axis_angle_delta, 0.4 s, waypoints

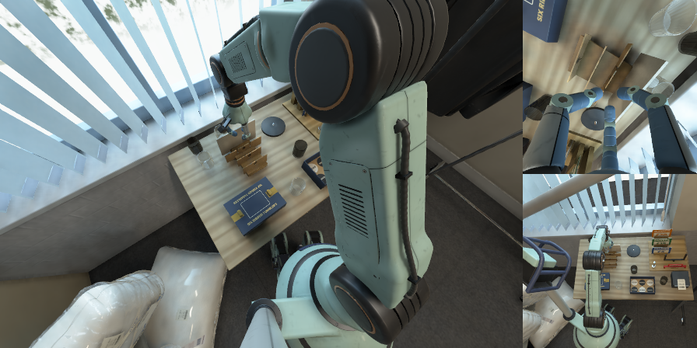R 457 253 157, -1 0 -100, 86 51 -1, 26, tips 0 -21 147, 18 10 146, -18 10 147. Base. Camera 35 206 690, 42 -3 -91, -7 -100 0

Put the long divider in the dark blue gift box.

position: 0.0 0.0 -4.4; rotation: 0.41 -0.88 0.24 0.2; gripper: 2.6; index: 0.0 0.0 0.0; middle: 0.0 0.0 0.0
